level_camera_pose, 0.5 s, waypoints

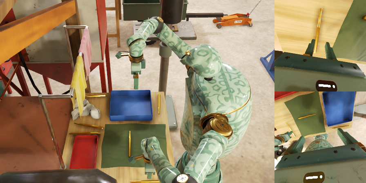R -6 865 1064, 0 100 0, -1 0 100, 110. L 58 1170 723, 0 100 1, 3 -1 100, 34. Base. Camera 1235, 0 66 75, 100 0 0
R499716516500600500499500600110 L515792431500600501503499600034 B500500500

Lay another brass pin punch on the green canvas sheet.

L516793428501600501498499600034
